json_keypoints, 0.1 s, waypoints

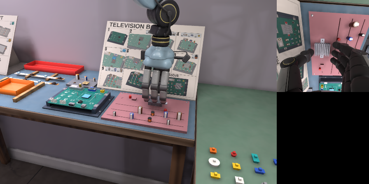R 671 -389 43, -2 0 -100, -100 10 2, 57, tips 0 -41 176, 30 39 178, 0 39 178, -30 39 178. Camera -27 -426 379, 89 14 -43, 16 -99 2
{"arm": {"points": [673.0, -388.8, 163.1, 709.1, -392.4, 42.4, 632.4, -384.9, 43.9], "thumb": [0.0, -41.4, 175.9], "index": [30.3, 38.6, 177.9], "middle": [0.0, 38.9, 178.0], "ring": [-30.3, 38.7, 178.1]}}

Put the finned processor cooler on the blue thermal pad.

{"arm": {"points": [673.6, -388.7, 148.6, 710.0, -392.3, 27.9, 632.6, -384.7, 29.3], "thumb": [0.0, -41.7, 175.8], "index": [30.3, 38.8, 177.9], "middle": [0.0, 38.6, 178.0], "ring": [-30.3, 38.9, 178.1]}}
